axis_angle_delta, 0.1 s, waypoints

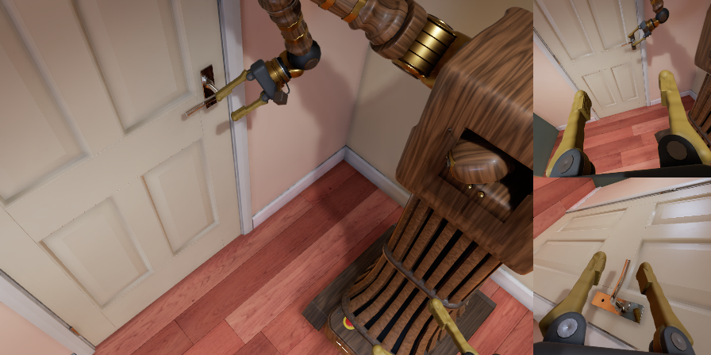R 291 -534 949, 83 -32 -45, 24 -52 82, 47. L 444 75 1055, -13 -98 -16, -99 12 2, 100. Camera 725 77 1727, -38 -42 -82, -74 67 0

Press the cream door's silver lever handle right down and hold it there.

right position: 0.8 -1.2 -2.3; rotation: -0.83 0.05 -0.56 16.5
left position: 0.0 0.0 0.0
